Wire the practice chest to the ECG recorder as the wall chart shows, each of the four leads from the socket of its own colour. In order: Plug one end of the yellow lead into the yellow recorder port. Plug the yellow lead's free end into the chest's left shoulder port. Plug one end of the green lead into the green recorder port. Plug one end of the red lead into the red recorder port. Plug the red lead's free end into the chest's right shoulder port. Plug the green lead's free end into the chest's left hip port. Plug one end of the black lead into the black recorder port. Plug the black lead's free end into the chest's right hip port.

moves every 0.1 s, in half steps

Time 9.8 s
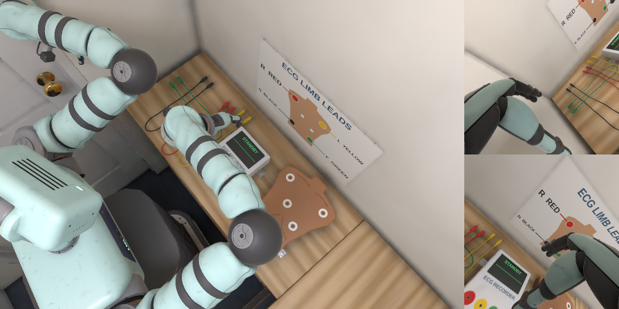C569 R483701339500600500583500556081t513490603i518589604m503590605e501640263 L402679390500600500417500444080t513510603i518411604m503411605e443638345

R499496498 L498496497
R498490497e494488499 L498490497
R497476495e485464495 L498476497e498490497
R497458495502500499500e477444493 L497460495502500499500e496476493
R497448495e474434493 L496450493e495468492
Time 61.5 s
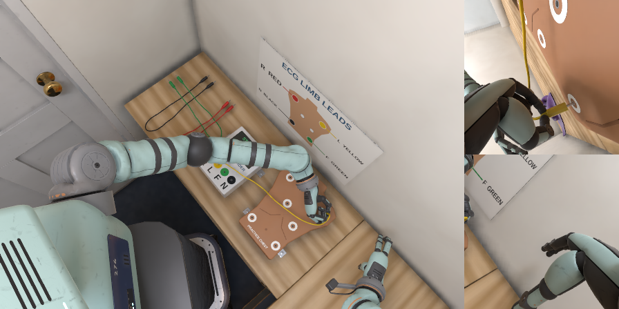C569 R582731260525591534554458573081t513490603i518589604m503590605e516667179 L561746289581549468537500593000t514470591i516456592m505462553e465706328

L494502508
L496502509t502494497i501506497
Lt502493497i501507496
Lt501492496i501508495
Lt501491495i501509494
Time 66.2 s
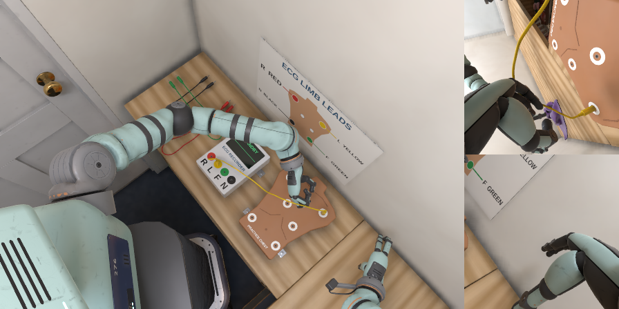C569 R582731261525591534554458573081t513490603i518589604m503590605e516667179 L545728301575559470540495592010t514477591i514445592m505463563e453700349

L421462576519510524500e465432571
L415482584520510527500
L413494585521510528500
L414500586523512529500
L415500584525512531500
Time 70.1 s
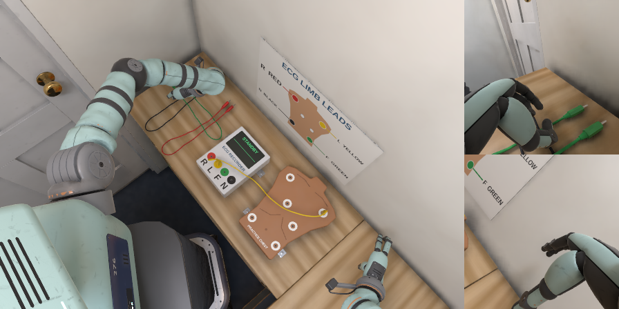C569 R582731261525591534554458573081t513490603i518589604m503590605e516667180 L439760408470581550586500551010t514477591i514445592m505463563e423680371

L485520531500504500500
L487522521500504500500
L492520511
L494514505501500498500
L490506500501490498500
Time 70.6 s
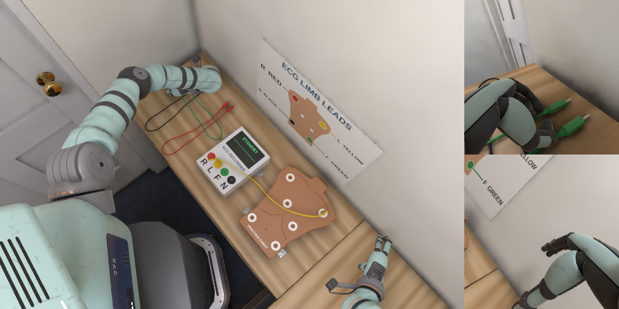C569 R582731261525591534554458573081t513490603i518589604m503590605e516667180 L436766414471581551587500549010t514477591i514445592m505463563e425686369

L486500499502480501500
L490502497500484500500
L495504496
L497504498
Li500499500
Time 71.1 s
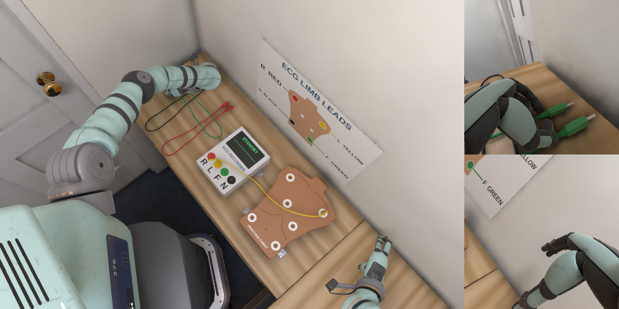C569 R582731260525591534554458573081t513490603i518589604m503590605e516667180 L434767414466581548582500558010t515477591i515445591m505463563e427688367

hold
Lt499499500
L498502499t499497500i500502501
L500500500t499495500i500504501
L503498500
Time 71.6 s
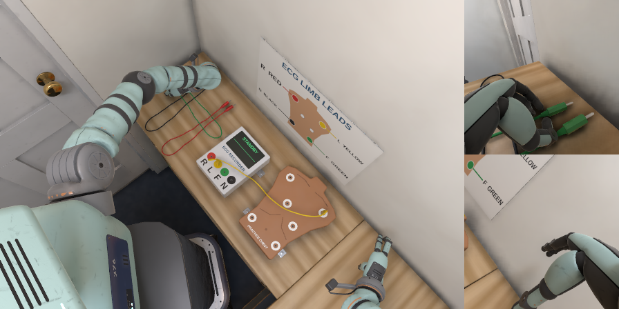C569 R582731260525591534554458573081t513490603i518589604m503590605e516667180 L435767414466581548582500558007t515475590i515447592m505463563e428689367

L503498500t500496500i501505500
Li501505500
Li501505500
Lt499498500i500505500
Lt499497500i500505500
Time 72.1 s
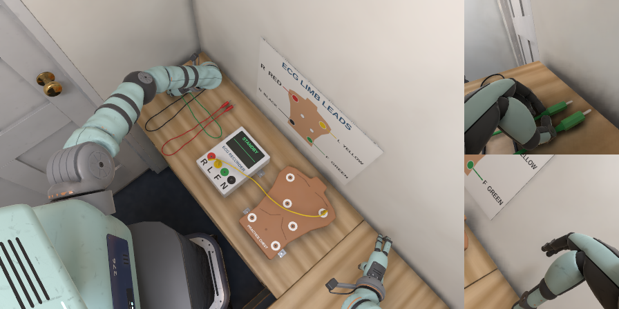C569 R582731261525591534554458573081t513490603i518589604m503590605e516667180 L435767414466581548582500558001t515472590i516454592m505463563e428689367

L498496496t499496500i500505499
L498490496t499500500i500501500
L498482499t500497498i501503498m500500499
L500472497t500495497i501505497m500500497
L499468494t501496498i501504498
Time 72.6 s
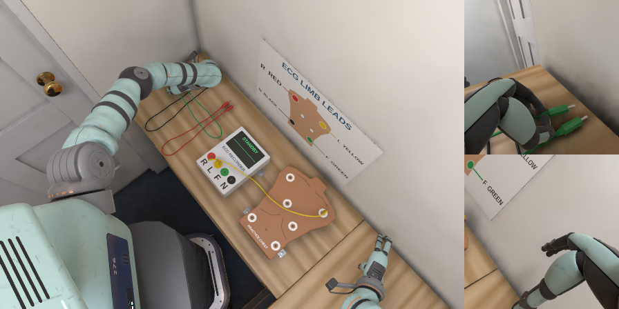C569 R582731261525591534554458573081t513490603i518589604m503590605e516667180 L435763414466581548582500558000t515471590i516456592m505463561e426686369

L499478494m500500497
Lm500500497
L500494497t500497499
L500496497
R494496501 L500492497t500496499i500504498m500500498
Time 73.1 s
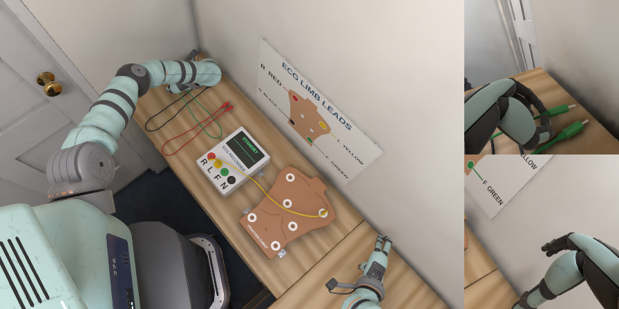C569 R582731261525591534554458573081t513490603i518589604m503590605e516667180 L435761414466581548582500558000t515471590i516456592m505463557e425684370

R483496510500498500500 L503474492t500495498
R467496521497496500500 L505452486497500498500i501505497m500500498
R451494533496492502500 L507432480492498491500m500500498
R436494543496488502500 L511414476483498485500t501494497i501506496
R426494553493484502500 L513398472476498482500t501493497i501507496m500499498
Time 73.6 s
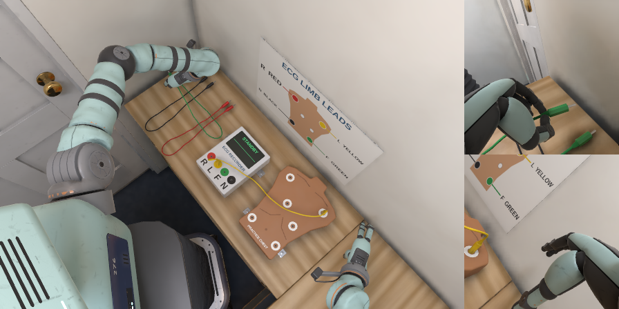C569 R570730270521592532549461578081t513490603i518589604m503590605e516669179 L438745409473587540581498558000t514470590i516456592m505463555e419671374

R419494559490480503500 L515386466473496480500t501492496i501508495
R418492561490480503500 L519388457469496477500t501491496
R416492560491480506500 L524396443466496475500t501490495i500509494
R416492560491478506500 L533420422466496472500t502490495m500500499
R418494561490478503500 L537450406464496471500
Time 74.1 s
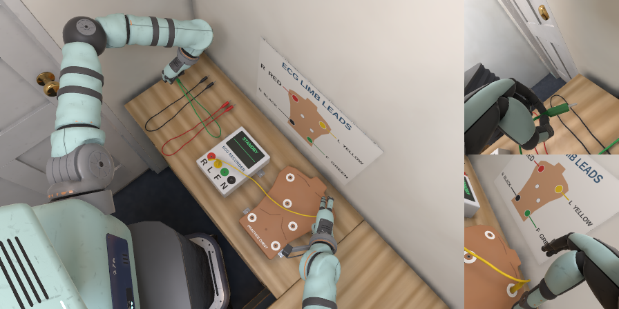C569 R548729287512595527533470590081t513490603i518589604m503590605e517663189 L447720393494599513579496561000t514470590i517457591m505462553e409647375

R417494563489478504500 L538474394461496472500
R419492559491480506500 L538490394463496473500
R442492542493486502500 L529496420473496480500
R463494523497492500500 L517498450482498487500
R474496515499494502500 L513498462487498488500
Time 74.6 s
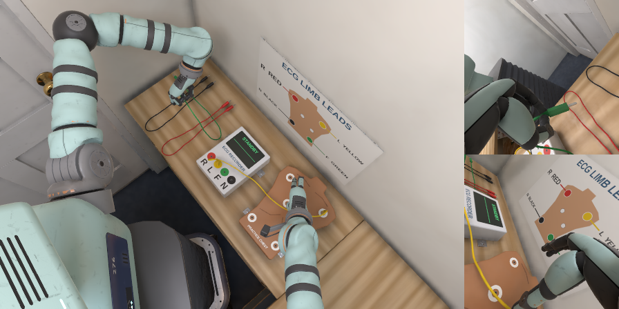C569 R532729300506597522521477595081t513490603i518589604m503590605e515655204 L455719371513599489577497563000t514470590i516457591m505462553e407642373

R476496512499494502500 L512496464488498489500t502492496i501508495
R475496514497494500500 L511496466489498492500t502495498i501505498
R474496515497494500500 L513498465489500492500t501496498i500504498
R473496517497494500500 L514500458486500489500e486540505
R466496522496494502500 L518498441480498483500t501495498i500505497m500500501e471564506
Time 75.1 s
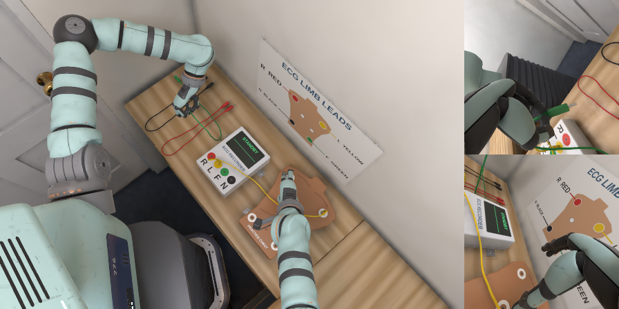C569 R526729304504598519516480597081t513490603i518589604m503590605e513651211 L460719360522595477577498564000t514470591i516457592m505462553e405645374

R460494528496494502500 L522498427475496479500t501494498e475566504
R461492526497494500500 L530496413472496477500t501493497i501506496e483562503
R465496521499494502500 L538498398469496475500t502492496i502507495
R475496514499496502500 L542504389469498472500t502491496i502508495m500500499
R485498504500498500500 L543516388469498472500t502490495i502509494
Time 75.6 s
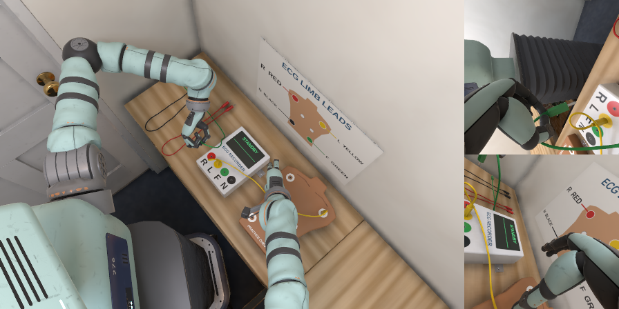C569 R517728311502598517511483598081t513490603i518589604m503590605e508647221 L470720334543578455574498567000t514470590i516457591m505462553e401663374

L539536407471498476500
L530564435474498478500
L528576466479498482500
L527570490485498487500
L528550506493498492500
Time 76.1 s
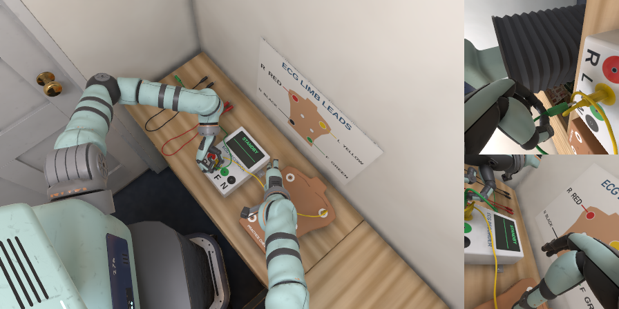C569 R517728311502598518511482598081t513490603i518589604m503590605e509648220 L479737322555559441573501569000t514470590i516457591m505462552e403691367

R498498496 L531524513
L524506511501500498500
hold
L501498498t501493497i501507496
Lt501495498i501504498
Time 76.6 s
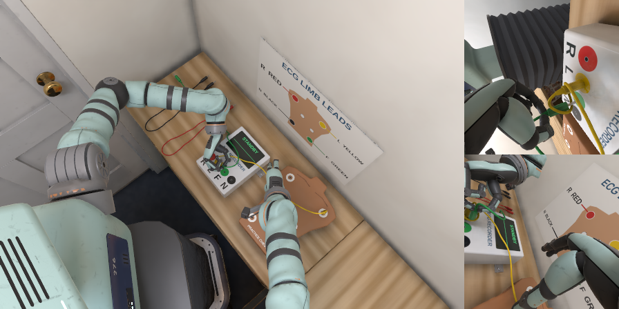C569 R517728311502598518511482598081t513490603i518589604m503590605e509648220 L484739325556559441573500569000t514470590i518457592m505462552e408694366

hold
Lm500500501
L500496497
hold
hold
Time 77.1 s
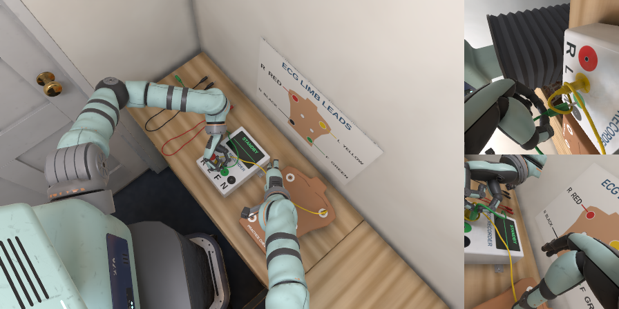C569 R517728311502598518511482598081t513490603i518589604m503590605e509648220 L484739324556559441573500569000t514470590i517456592m505462553e408694366

hold
hold
hold
hold
hold
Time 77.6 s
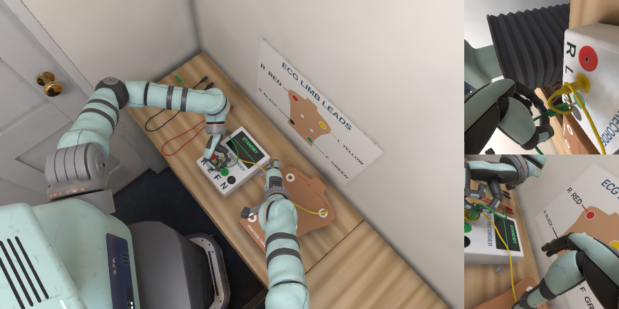C569 R517728311502598518511482598081t513490603i518589604m503590605e509648220 L484739325556559441573500569000t514470590i517456592m505462553e408694366

hold
hold
hold
hold
hold
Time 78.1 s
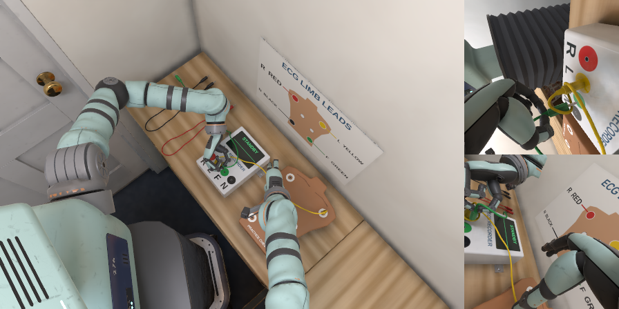C569 R517728311502598518511482598081t513490603i518589604m503590605e509648220 L484739324556559441573500569000t514470590i517456592m505462553e408694366

L498486499
L497472498
L496462495
L495456494
L493454492e495470514
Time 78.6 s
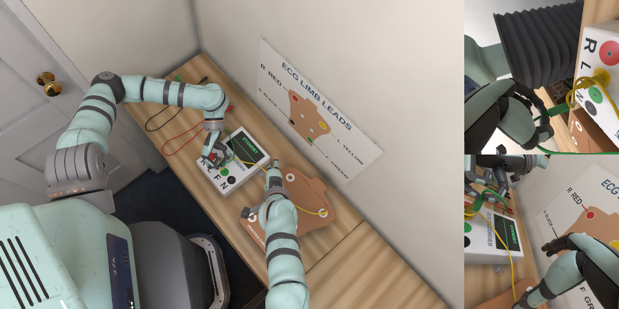C569 R517728311502598518511482598081t513490603i518589604m503590605e509648220 L483731324556559442573500569000t514470591i517456592m505462553e406690368

L490458493
L493472492
hold
hold
L498498499
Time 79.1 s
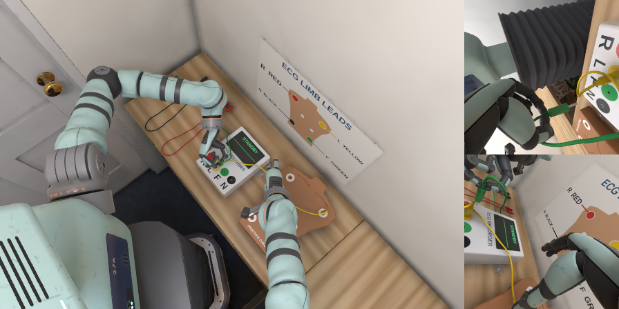C569 R517728311502598518511482598081t513490603i518589604m503590605e509648220 L482726323556559441573500569000t514470591i517456592m505462553e405686369

hold
hold
L510498497493500500500
L519504494486500502500t501496498m500500501
L519516494484500501500i500504498
L512530497487500501500
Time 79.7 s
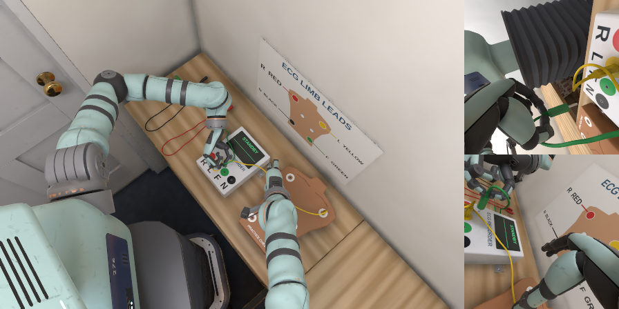C569 R517728311502598518511482598081t513490603i518589604m503590605e509648220 L485728323555554436573506568000t514470591i517456592m505462554e409690368

L504536498492500501500m500500501
L494538498
L488530499
L486520499m500500501
L488510499
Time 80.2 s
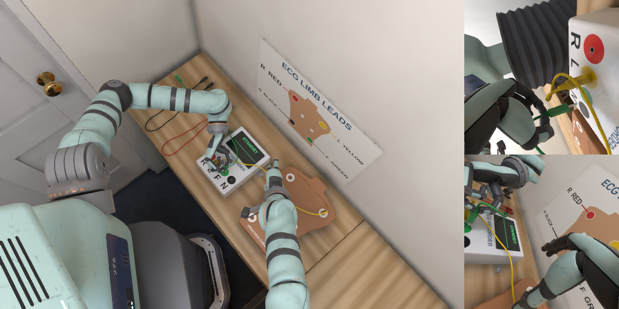C569 R517728311502598518511482598081t513490603i518589604m503590605e509648220 L484738323555552434573510568000t514470591i517456592m505462555e409696365

L491504498
hold
hold
hold
hold
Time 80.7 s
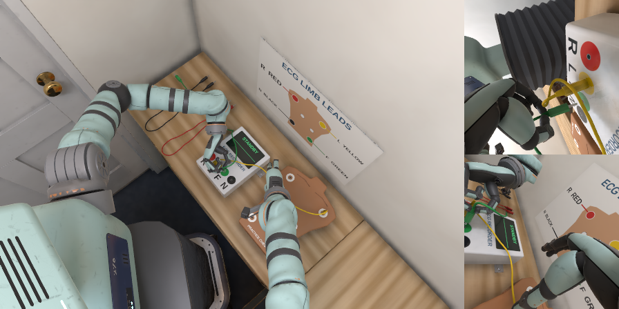C569 R517728311502598518511482598081t513490603i518589604m503590605e509648220 L483739323555552434573509568000t514470591i517456592m505462556e408696364

hold
L499498502496500505500
L501500506492500507500
L500502503494500505500
L500506500
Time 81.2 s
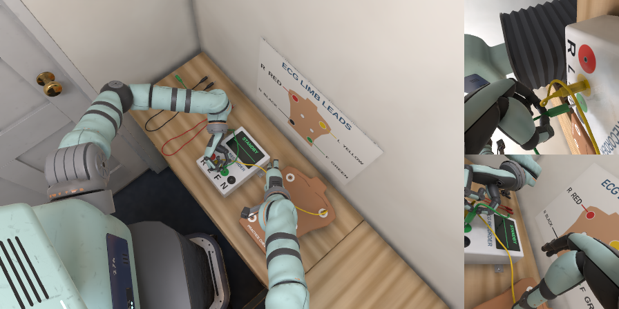C569 R517728311502598518511482598081t513490603i518589604m503590605e509648220 L484739324553551432572515568000t514470591i517456592m505462556e410697364

L498508499
L497506498
L497506498
L498506499
L498504499
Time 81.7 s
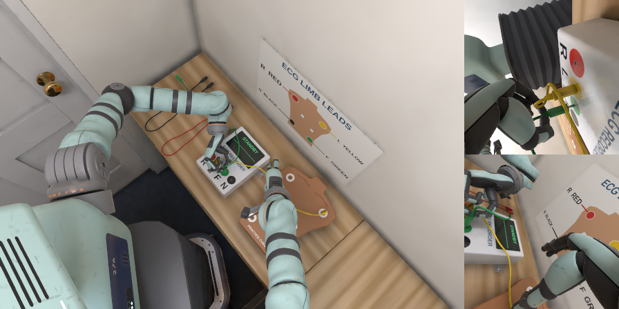C569 R517728311502598518511482598081t513490603i518589604m503590605e509648220 L483742324553551432572515568000t514470591i517456592m505462556e411698364

hold
hold
Lt502495498i501505497m500500499
Lt502494498i501506497m500500498
Lt502492497i501507496
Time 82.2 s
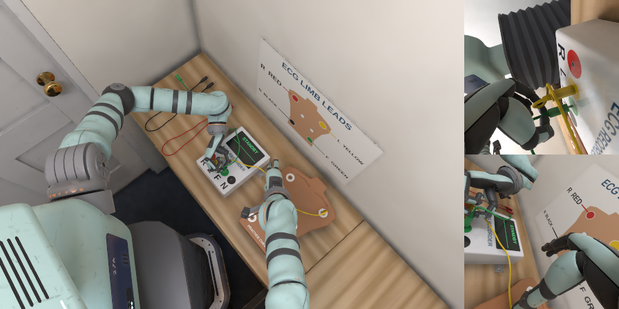C569 R517728311502598518511482598081t513490603i518589604m503590605e509648220 L483742324553551432572515568000t514470591i518456592m505462555e411698363

L498500499t502489495i500510494
L498506499i499510493m500500499
L500512500t501489494
L502512501i500511493
L502512501
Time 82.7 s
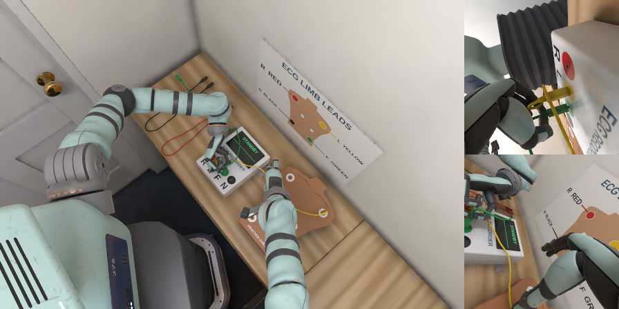C569 R517728311502598518511482598081t513490603i518589604m503590605e508648220 L484744325553551432572515568000t513469590i516456592m505462553e411699363

L500510500
L500510500
L502512501
hold
hold
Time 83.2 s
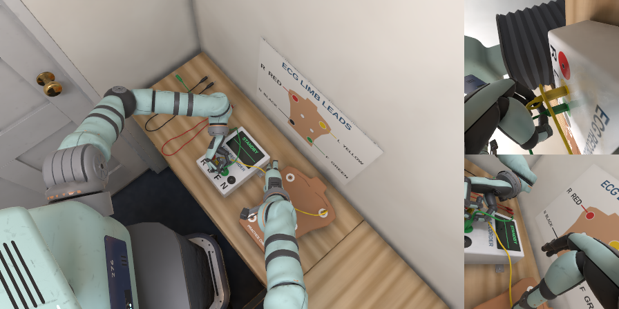C569 R517728310502598518511482598081t513490603i518589604m503590605e508648220 L484745324553551432572515568000t513468590i516456591m505462553e412700363

L499512502
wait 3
L499514502
hold
L500516503
L500518503
hold
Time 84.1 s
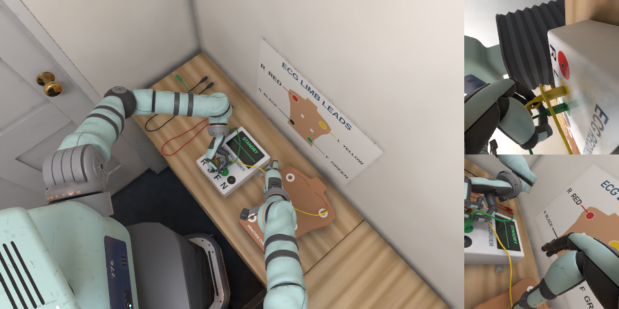C569 R517728310502598518511482598081t513490603i518589604m503590605e508648220 L484745324553551432572515568000t513468589i516455591m505462553e412700362

hold
L499510502t503492496i502510495
L496500499t503494497i501509496
L496496499t503495498i501507497
L497492498t503496498
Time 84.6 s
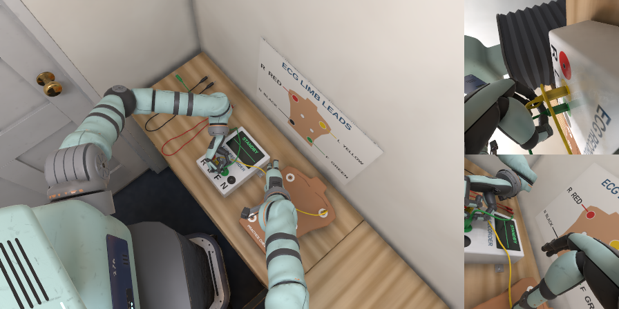C569 R517728311502598517511482598081t513490603i518589604m503590605e508648220 L484744324553552432572515568000t513469590i517455592m505462553e411699363

L497490498i500506497
L497488498t502497498
Lt501496499i501505498m500500501
Li501504498m500500502
Lt500496498
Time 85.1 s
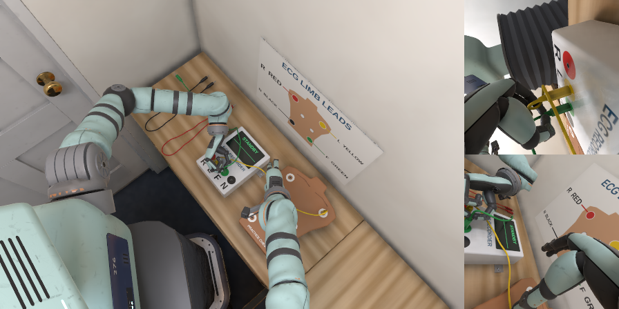C569 R517728311502598518511482598081t513490603i518589604m503590605e509648220 L484743324553551432572515568000t515470591i516456592m505463554e411699363

L498494499t500496498m500500502
hold
Lt500499499i500500499m500501503
Lt499503499i499493499m500501504
Lt499506500i498489499m500500505
Lt499507500i498489499m500500505
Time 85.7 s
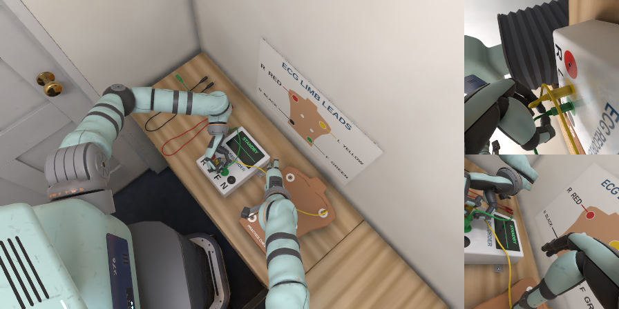C569 R517728311502598518511482598081t513490603i518589604m503590605e509648220 L484743325553551432572515568003t515472590i515451591m505463559e411699363

Lt500505500i499493500m500500502
Lt500502500i500498500m500500502
hold
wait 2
Le498518489
L497492500e493524485
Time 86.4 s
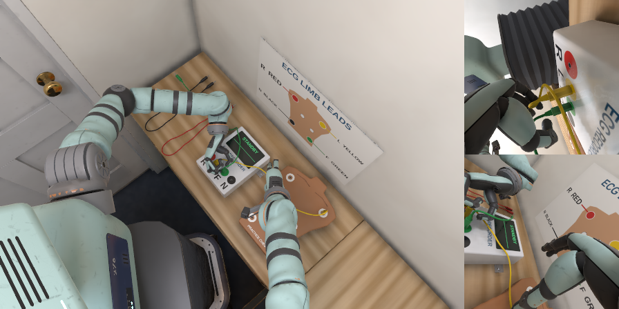C569 R517728311502598518511482598081t513490603i518589604m503590605e509648220 L484743325553551432572515568010t514477591i515445591m505463562e410700362

L490480507e490504497
L483466517e484482511
L480450520503502500500e482490504
L483440520507506498500e487542468
L483444533522516497500e500504497
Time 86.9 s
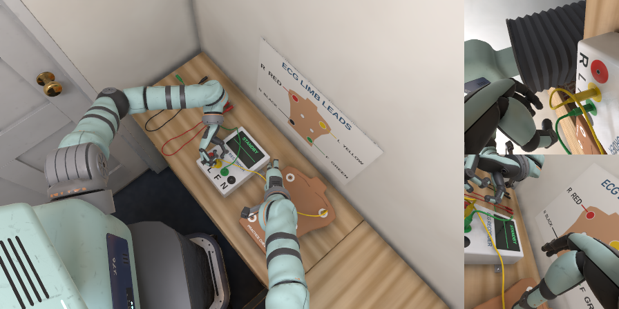C569 R517728311502598518511482598081t513490603i518589604m503590605e509648220 L480733329552553433574512566010t514477591i515445591m505463562e406703360

L486452542539528494500e514414555
L488464546546536492500e525388563
L489480549548538493500e525416541
L489490549548538493500e523446522
L490496547549536491500
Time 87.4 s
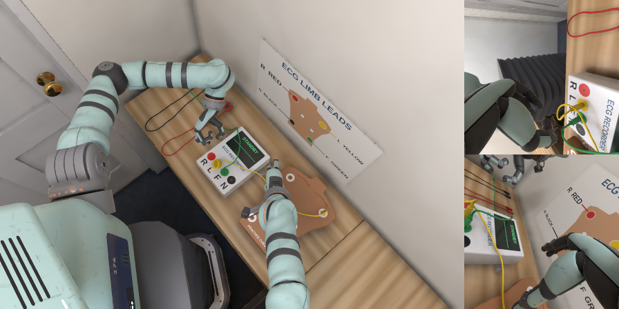C569 R517728311502598517511482598081t513490603i518589604m503590605e509648220 L476726343537576446591484539010t514477591i515445591m505463562e411682371

L490500544549536491500
L489504542549536491500
L490506540549536491500
L490510537549536491500
L490516537549536491500
